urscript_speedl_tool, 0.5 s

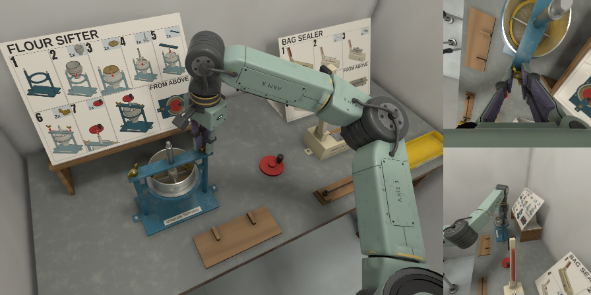R -16 544 474, 0 100 0, -74 0 68, 15. Base. Camera 756, 3 76 65, 100 -4 0

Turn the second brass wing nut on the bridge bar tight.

speedl(in_tool([0.000, -0.002, 0.001, 0.00, 0.00, 0.98]), a=5)
rq_move(253)
set_base([0.000, 0.000, 0.000])
